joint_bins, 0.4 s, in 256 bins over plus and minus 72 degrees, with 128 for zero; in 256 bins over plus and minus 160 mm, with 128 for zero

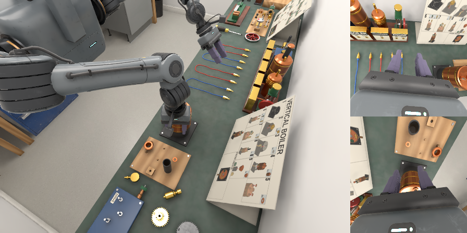R joints 114 12 -120 86 -67 25 50, 534 -69 182, 0 0 -100, -92 -40 0, 47. L joints 123 68 -122 121 -48 -19 -54, 567 309 258, 70 -12 -71, -17 -99 0, 38. Torso joints 525. Base. Camera 701 -378 779, -27 50 -82, 89 45 -2

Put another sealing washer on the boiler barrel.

117 134 122 126 135 119 135 128 128 128 128 128 128 128 128 104 128 128 128 128
